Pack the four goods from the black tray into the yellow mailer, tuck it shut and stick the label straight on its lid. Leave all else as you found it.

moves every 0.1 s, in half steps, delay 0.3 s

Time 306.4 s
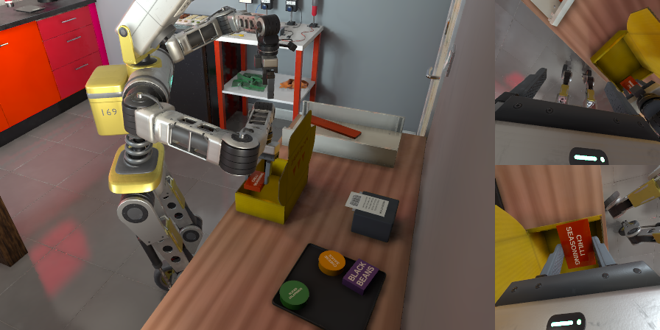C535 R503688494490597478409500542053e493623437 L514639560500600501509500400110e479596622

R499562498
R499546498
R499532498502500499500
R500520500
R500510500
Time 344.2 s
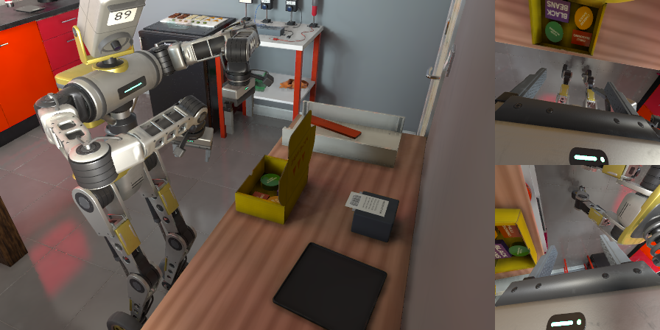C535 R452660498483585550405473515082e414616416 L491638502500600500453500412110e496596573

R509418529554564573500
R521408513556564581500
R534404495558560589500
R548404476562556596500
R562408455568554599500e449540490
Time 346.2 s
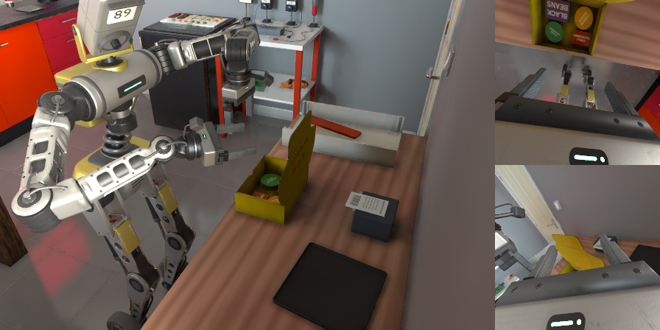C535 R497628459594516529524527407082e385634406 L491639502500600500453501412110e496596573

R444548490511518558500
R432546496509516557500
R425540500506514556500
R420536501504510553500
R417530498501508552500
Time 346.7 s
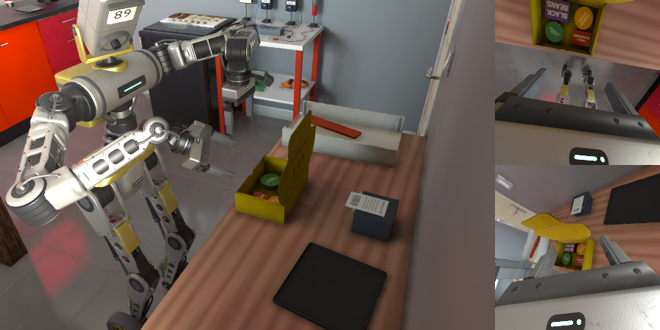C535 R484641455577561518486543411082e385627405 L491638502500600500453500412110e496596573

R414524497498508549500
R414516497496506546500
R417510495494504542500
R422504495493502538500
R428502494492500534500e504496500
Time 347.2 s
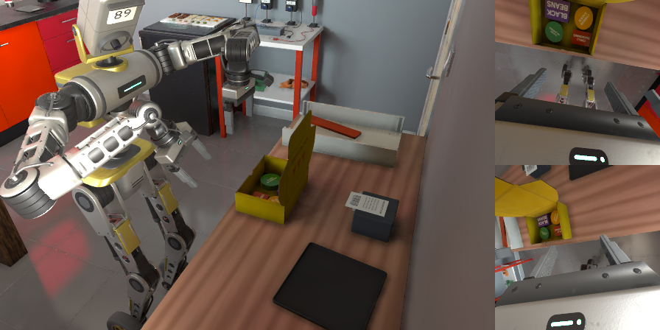C535 R462649455544589513461531413082e385622404 L491638502500600500453500412110e496596573

R433498491492500532500e502498499
R441496492492500527500
R450494491492500523500
R457494492493498520500
R466494492494498517500
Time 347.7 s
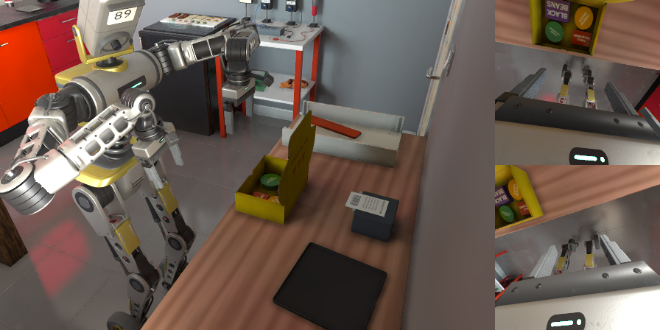C535 R442649453515599506453512412082e385619404 L491638502500600500453500412110e496596573

R474496494495500512500
R482496496498500508500
R489496497498500505500
hold
hold
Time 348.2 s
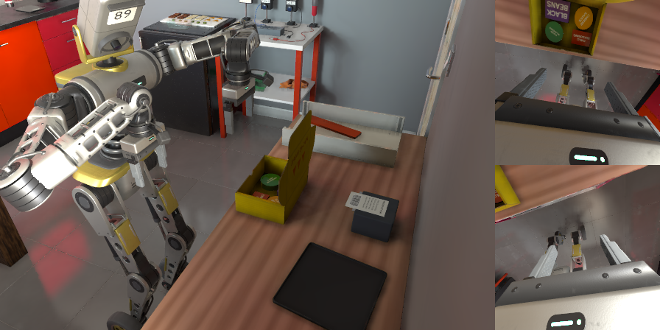C535 R433647451501600500453501412082e384617404 L491638502500600500453500412110e496596573

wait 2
L496500497499498503500
L489502492495496507500
L482502487490494510500
L474502482488490516500e501502506
L465502478487486521500e501502506
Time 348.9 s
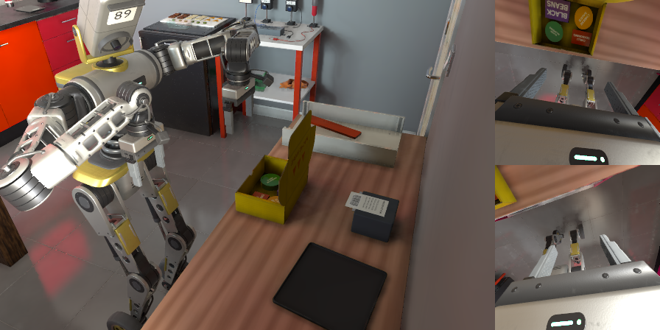C535 R433647451500600500453500412082e385617404 L490639502499600500454499411110e496596573

L458498473482484526500e502508508
L450494468479480532500e503514514
L446486464478476539500e503514510
R500500500 L442476461478472544500e502512512
L440466458480468550500e502516517
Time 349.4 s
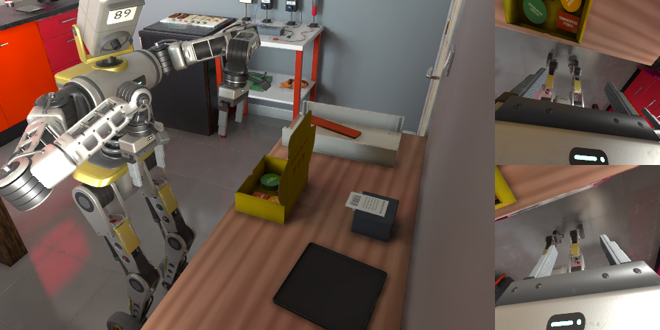C535 R433647451500600500453500412082e384617404 L481639496482597485466479408110e497598576

L442456457479464557500e502518517
L445442455482460562500e503522519
L453430455484456570500e503524521
L465418458488454577500e501520522
L482410460492452584500e500522525
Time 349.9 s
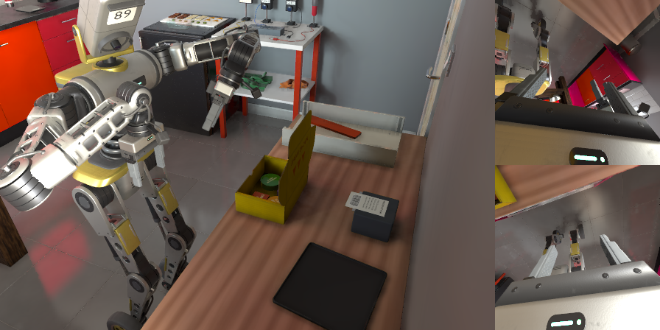C535 R433647451500600500453500412082e384617404 L466630485450575457510456411110e497603580

L504402461493452591500e500526525
L525402466497452598500e500530525
L546406472501452602500e498528526
L570416478504452607500e497522527
L590432485507454612500
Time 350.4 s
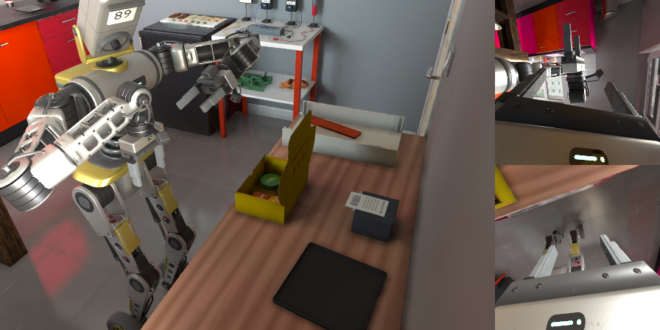C535 R433647451500600500453500412082e384617404 L461606474437524426573484433110e497609586

L606450494509456616500
L616474503510458618500
L617496509511458620500
L614520517510460622500
L605542524510462622500
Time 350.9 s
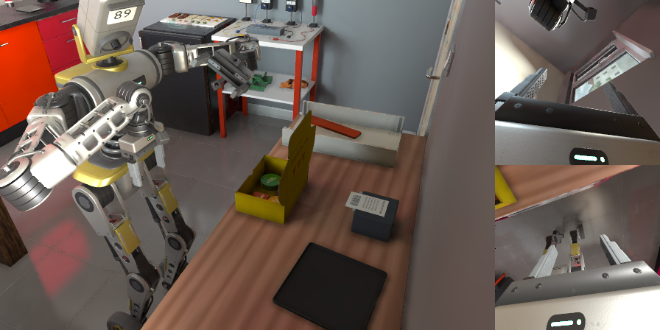C535 R433647451500600500453500412082e384617404 L483588470476481405566568469110e496614593

L588562531510462622500
L569576538511462620500
L546588543511462615500
L525596550512460610500
L503598555515458606500e496494514
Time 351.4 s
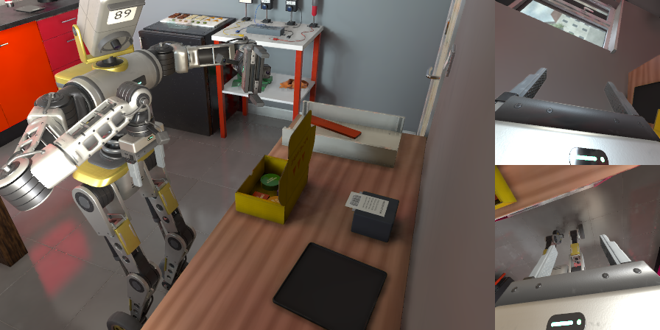C535 R433647451500600500453500412082e384617404 L510598476530496405469594487110e495618599

L485596561518458600500e497494511
L470592567521458591500e497498506
L457588572523456583500
L447578575527456574500
L440568578531460565500
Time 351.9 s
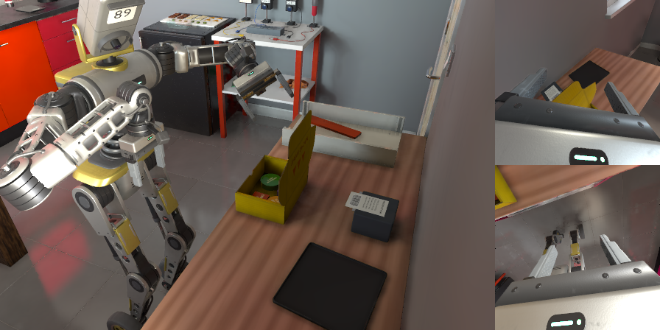C535 R433647451500600500453500412082e384617404 L512623490542547423410531470110e493618602

L440556581531462556500
L442544582533464548500e498500508
L443534579534466541500e499500503
L447526575533470534500e499504503
L453518572532474528500e498502505
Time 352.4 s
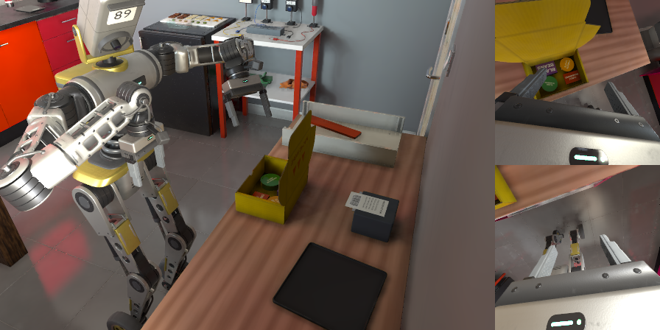C535 R433647451500600500453500412082e385617404 L498642511525585454423489437110e492617605

L459512566529478523500e497498504
L467506557528482517500e500496500
L471502548524484514500e501500497
L477500538519488510500e501502502
L483500532515492506500e499500503
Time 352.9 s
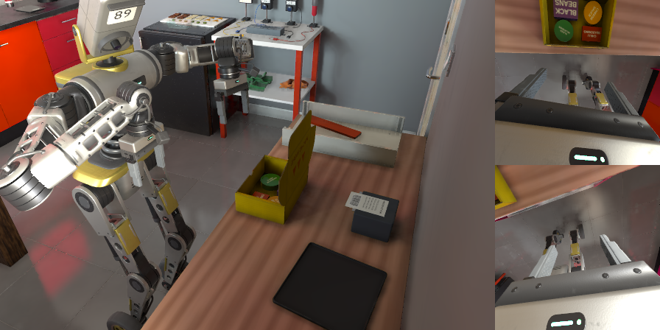C535 R433647451500600500453500412082e385617404 L485647531507599485445491417110e492617606

L489500522511494503500
L494500510506496503500
L499500503
hold
L500500500
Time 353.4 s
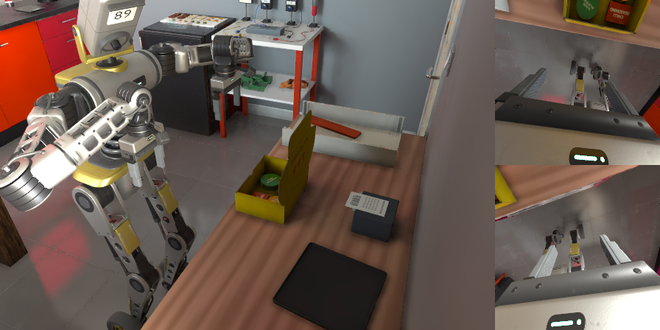C535 R433647451500600500453500412082e385617404 L480647539501600500453500412110e492617606

hold
L502500499
R510502501501494497500 L510502501497504499500
R523504501501490497500e507496501 L522504502497510499500e494492515
R543504499502482495500e514484501 L539506501495518498500e489490522
R561506498504472491500e518480504 L557508500491526496500
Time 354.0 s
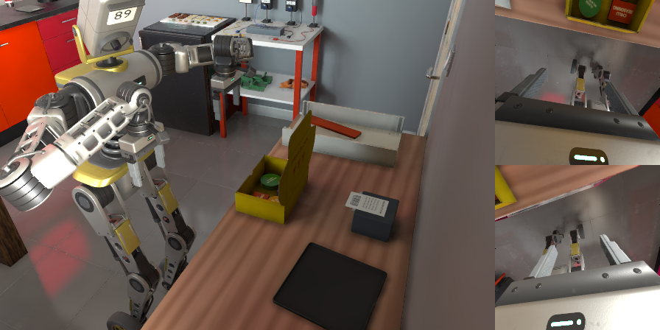C535 R434647451501600500455501411082e385617404 L481647540500600499452500412110e491617607

R571508500505466488500e526488506 L567510502489530497500
R578508500504464486494 L572510502486534496490
R578508500502464487500 L573508501486536496500
R576506501502464487491 L573506501488536495481
R576504501504464486500 L572504502488534495500
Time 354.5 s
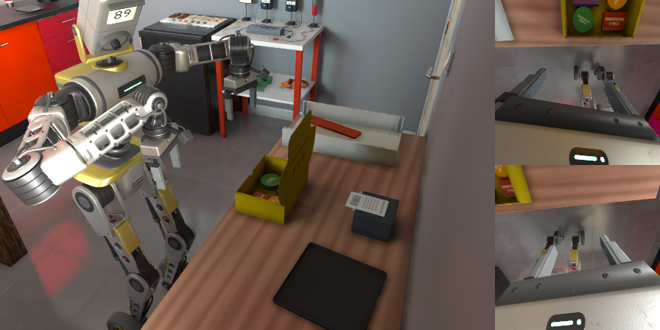C535 R450649451508600505479506402077e391614405 L496650540501600491433494426108e488618613

R578502500504464486492 L571502500487534493488
R578500500504462486500 L572502499488536495500
R580498499504462486493 L577502499488536495488
R581496501504464486500 L580500499488536495500
R581494501502464487492 L580500499488536495489
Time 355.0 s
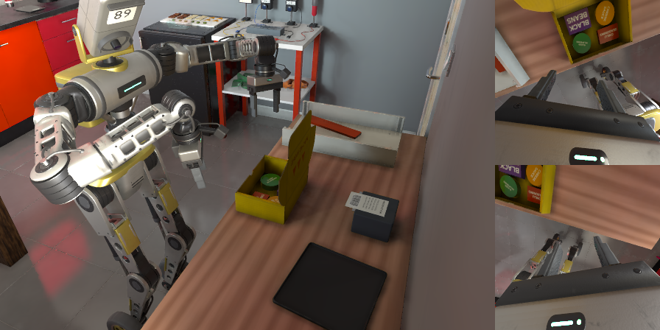C535 R471650452517598512514510401060e402617409 L515651540500598479412490453077e487620614

R581494501502462487500 L580500499488536495500
R580494499502462487493 L578502500490534494488
R578496500504464486500 L573502501490534494500e519492460
R572498502504464486494 L570502498487536493491
R564502504502462487500 L560504497487536493500
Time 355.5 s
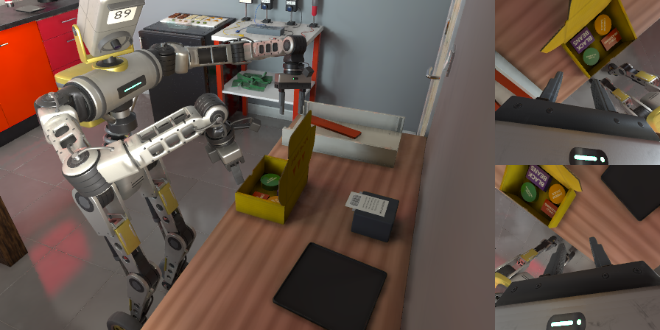C535 R493649452521595522548510413038e416618417 L537651540495595470402490485042e491621606

R556506506502462487500 L551506497488536495497
R548510508502462487500 L539506497488536495500
R540514510504464486500 L527506494490534494500
R532518512505466488500 L515508494491532496500
R522520511503468489497 L509508495491530496500
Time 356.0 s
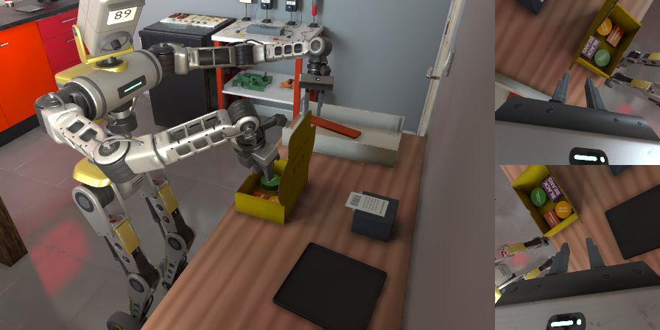C535 R509650453522592533576506435032e428617428 L552652540488591462402495519030e496619593

R514514508501476493497 L504506495492524498500
R508510507502484495500 L501504497495516498500
R505504504501492497500
hold
hold
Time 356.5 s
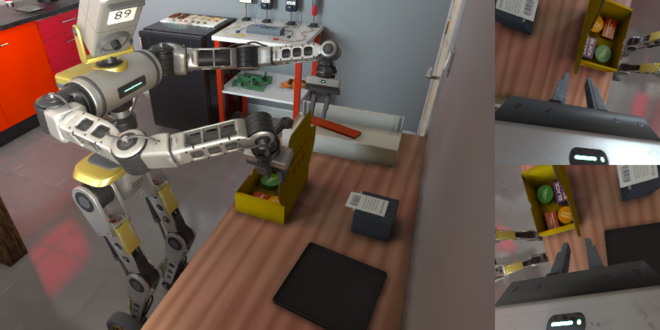C535 R515654455520589541590500456029e433618435 L554654538480589459409499542030e498618584

hold
R503504501 L502506499
R505510504 L501512497
R506520511 L499522494
R508528514 L497528490
R510534518 L495532487
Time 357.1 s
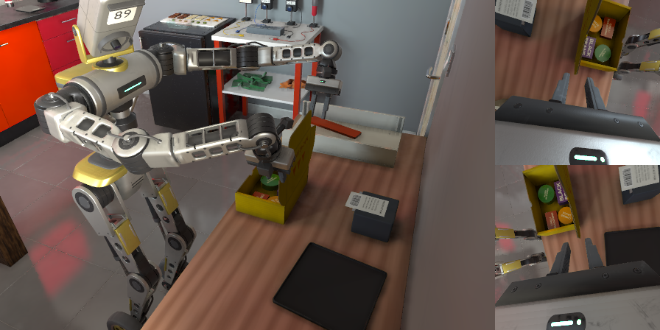C535 R515654456519589541590500457029e434619436 L554655538480589459410500543030e498618584

R510536518e503510510 L494534485
R509532516 L494532485
R507528512 L493528488
R503522510 L495518491
R503514505 L497512495
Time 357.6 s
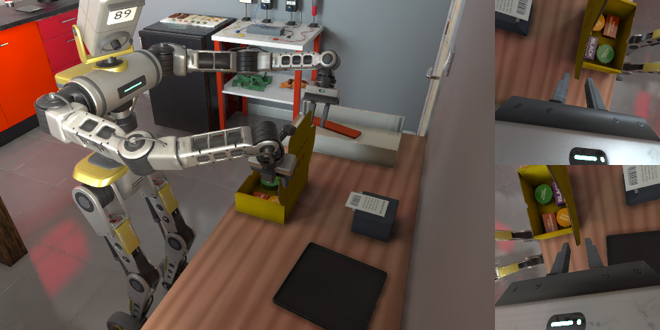C535 R517663460519589541590500457029e435622439 L553663535480589459409499542030e497623584

R502504504
hold
hold
R499500498499500498471 L500500500500500500470
hold
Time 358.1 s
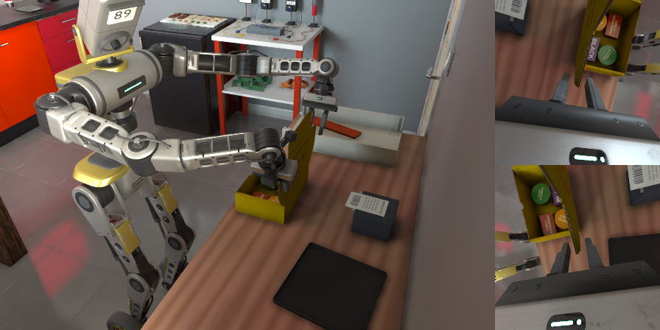C535 R518666462519589541590500457029e436623440 L552667533480589459410500543030e497625585

hold
hold
hold
L500500500500500500500
hold
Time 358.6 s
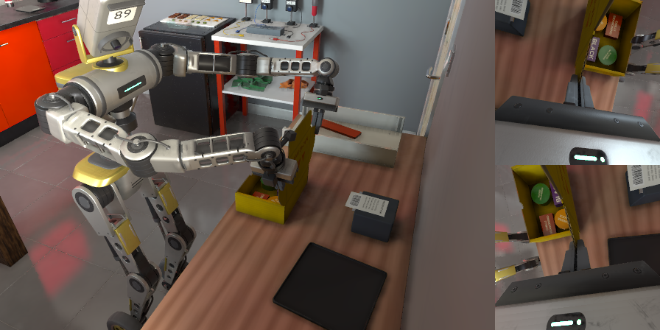C535 R518666462520589541590500457002e435624439 L552667533481589459410500543002e497625585

hold
R498500501500506500500 L498500501500494500500
R496500502500514500500 L495500503500486500500
R491500505500524500500 L489500504500476500500
R489500509500532500500 L484500504501468502500e484508559
R485500510500536500500 L482500505501464502500
R486500512500538500500 L481500503501462502500
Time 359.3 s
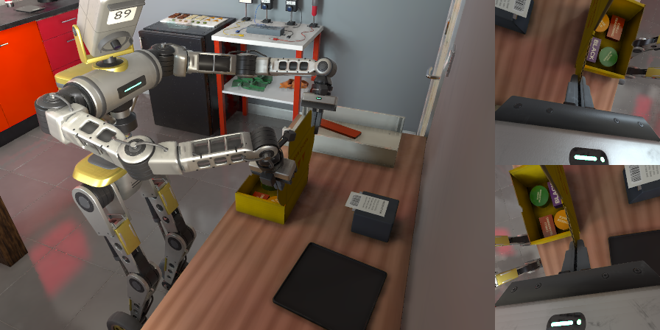C535 R517666462524589539586500448002e433625436 L551667534485589457406501533002e496627591

R487500514500538500500 L483500502501462502500
R489500513501538502500 L482500501501462502500
R490500515501538502500 L483500498501460502500
R491500516500538500500e492494490 L483500498501460502500
R493500516500538500500 L483500498501462502500
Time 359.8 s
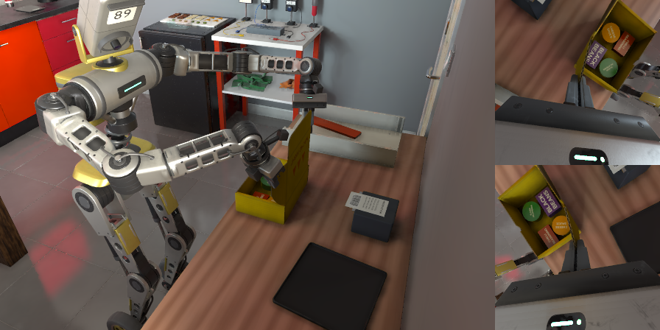C535 R514666465536589528563499422002e426628428 L547667535501589454400501499002e491629605

R494500517500538500500 L482500496501462502500
R494500517500538500500 L484500495501462502500
R494500519500538500500 L483500494501462502500
R496502518499538498500 L483502494501462502500
R496502518499538498500 L483502494500462500500
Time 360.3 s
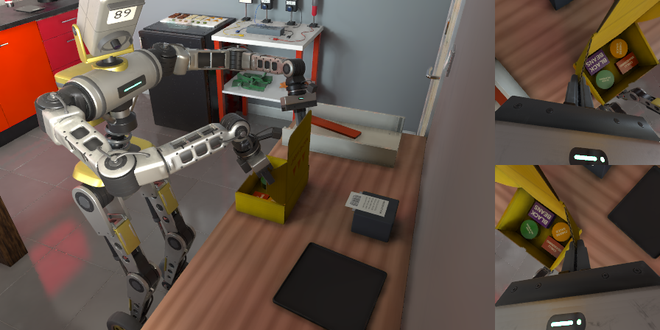C535 R512666469544589514531499405002e425627427 L542667534517588457407501464002e487628613

R497502520501536497500 L484502493500462500500
R497502520501536497500 L484502491500462500500
R497502520500538496500 L484502491499462498500
R497504520500538496500e521496525 L484504491497462499500
R497506520498536492500 L484506491495464496500
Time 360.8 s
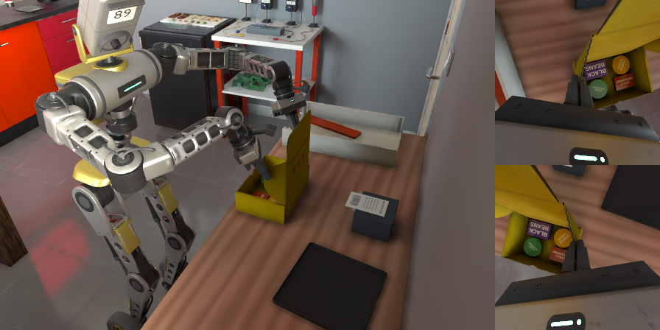C535 R510667474548588497496499400002e429628431 L538667532533587464425501433002e486629614

R495508521499534489500 L482508492494464494500
R493510520497532486500 L480510493492466490500
R491514521495530482500 L479514495491470487500e498508501
R487518518494522476500 L478518501488478482500
R482522517490514474500 L478522505486484478500
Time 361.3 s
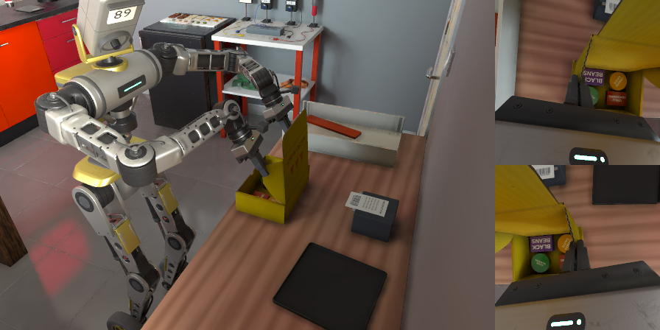C535 R509668479552583479463499407002e433629437 L533668529550582473452501412002e486631613

R478526514488508470500 L477526508486492474500
R476530511485502469500 L476528511486496471500
R477534508484498468500e492526502 L479530512487500468500
R479534507483498468500e494524506 L482532512487502468500
R482536505484498470500e494528510 L485532510490504469500
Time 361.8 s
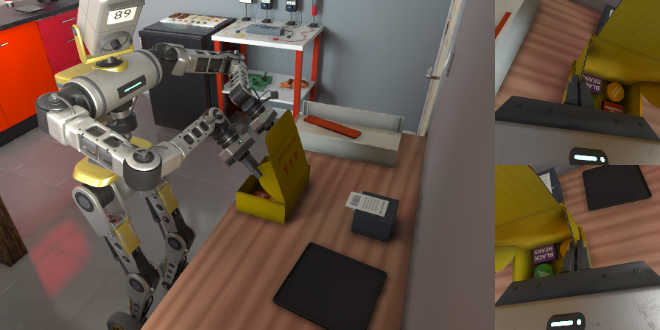C535 R504673484569563464452502412002e433636440 L527674530572563469463497407002e481636619

R484534504485496472500e495530512 L487532509491504471500
R488528502486496478500 L490524508492502477500
R491520500491498487500 L494516506497502486500
R496512500497500495500
L498502501
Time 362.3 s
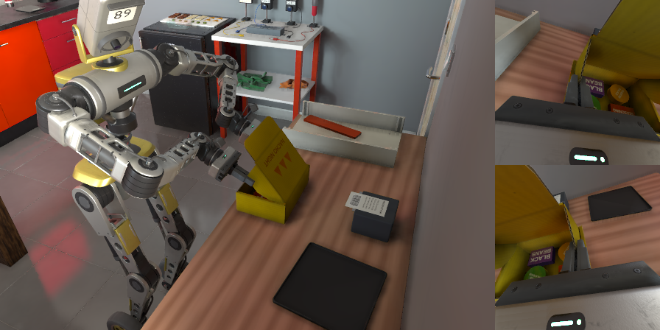C535 R500681485584535459456502410002e431643442 L522682533585534461459498409002e474642624

L500500500
hold
R500500500500500500500
hold
L500500500501500502500
hold
R500500500500500500500
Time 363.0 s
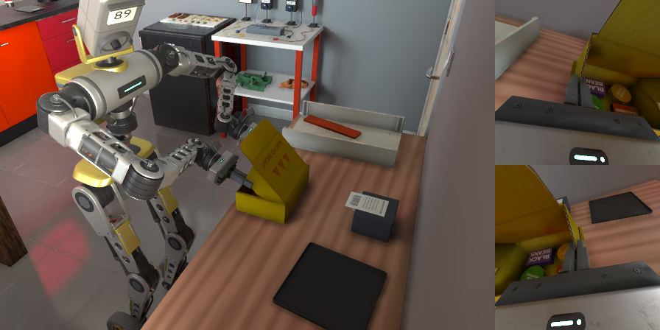C535 R500682486585532459456502410002e431643442 L522683533586532460458499409002e473643624

hold
hold
hold
R500500500500500500516
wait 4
R494500501
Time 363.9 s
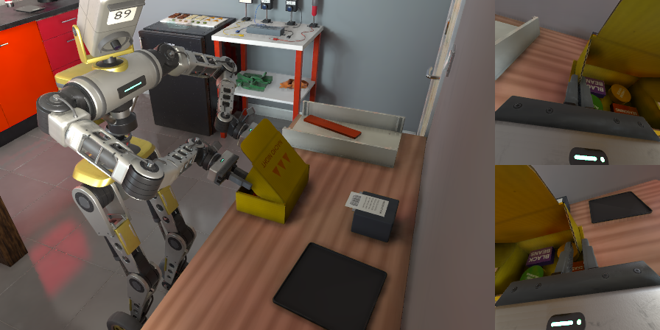C535 R500682486585533459456501410018e431643442 L522683533586532460458499409002e473643624

R483498507
R468494513498500501500
R455486518496498502500
R448484510494494506500e499490489
R451486495490490510500
R461488483484486516500
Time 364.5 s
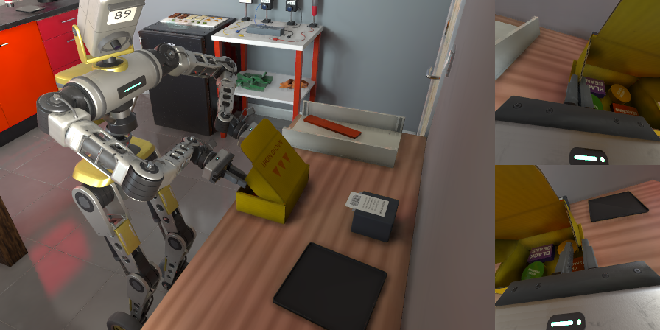C535 R493681488585533459457500410018e431645443 L522683533586532460458499409002e473643624

R470486475478482519503
R488476475476480522500
R507460480476480522500
R522448486478478521500e501426477
R527444487478478521504e500420479
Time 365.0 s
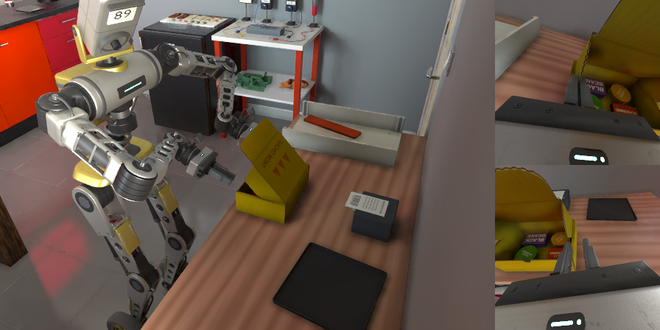C535 R484676484585540466472480406021e428636434 L522683533586532460458499409002e473643624

R530442488478480521500
R530440488476480522500
R532440487476480522500
R532440487478480521504
R531442490478478521500e489432497
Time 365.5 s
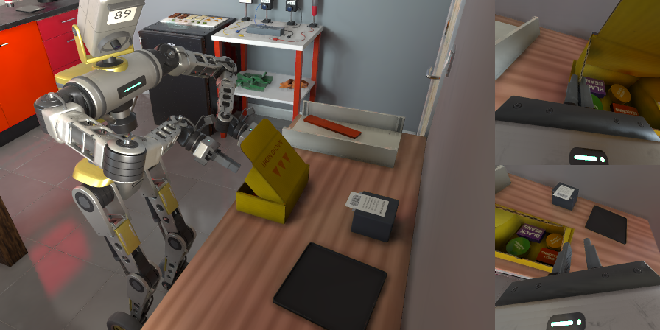C535 R491661481582550472497456410025e428616428 L522683533586532460458499409002e473643624

R530444493476478522500
R530454504476480522500
R529470520478480521505
R529486541478478521500
R529498557476478522500
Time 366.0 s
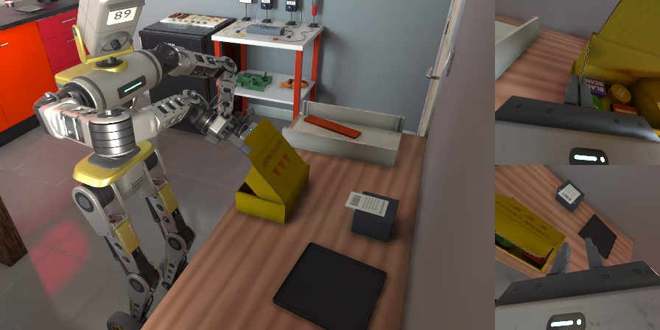C535 R499646479576561476524440424029e426600428 L522683533586532460458499409002e473643624

R529506564476478522500
R530506566478480521504e539484575
R530506566478480521500
R528508567478478521500
R522510561478480519500
